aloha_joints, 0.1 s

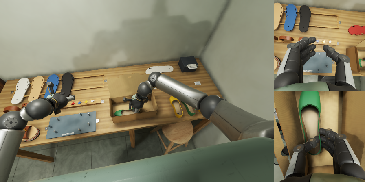R joints 39 22 -58 74 -68 -33 117, 505 -58 847, 3 27 -96, 100 -2 3, 0, tips 0 -7 144, 23 7 146, 0 8 146, -23 7 146. L joints -4 34 -1 118 -47 -57 158, 552 303 1019, 67 -2 -75, -2 -100 1, 20, tips 0 20 145, 23 -18 147, 0 -18 147, -23 -18 147. Torso joints 916. Base. Head -10 56. Camera 125 -12 1630, 55 -10 -83, -17 -99 0
[-0.071, 0.599, -0.011, 2.065, -0.824, -0.996, 2.761, 0.16, 0.000, 0.020, 0.145, 0.023, -0.018, 0.147, 0.000, -0.018, 0.147, -0.023, -0.018, 0.147, 0.674, 0.386, -1.015, 1.297, -1.181, -0.582, 2.046, 0.00, 0.000, -0.007, 0.144, 0.023, 0.007, 0.146, 0.000, 0.008, 0.146, -0.023, 0.007, 0.146, 0.916, 0.000, 0.000, 0.000, -0.173, 0.976]

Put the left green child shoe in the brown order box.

[-0.071, 0.599, -0.011, 2.065, -0.823, -0.996, 2.761, 0.16, 0.000, 0.020, 0.144, 0.023, -0.018, 0.147, 0.000, -0.018, 0.147, -0.023, -0.018, 0.147, 0.665, 0.386, -1.021, 1.288, -1.154, -0.586, 2.024, 0.00, 0.000, 0.012, 0.133, 0.023, -0.004, 0.141, 0.000, -0.004, 0.140, -0.023, -0.004, 0.142, 0.916, 0.000, 0.000, 0.000, -0.172, 0.975]
